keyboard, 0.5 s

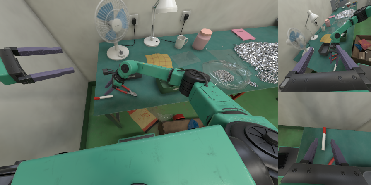R -201 493 303, -67 74 -10, -15 0 99, 43. L -252 214 249, 68 37 63, 58 25 -77, 80. Camera 1335, 0 87 50, 100 0 0

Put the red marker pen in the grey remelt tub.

R> a13 f19 s4 q1
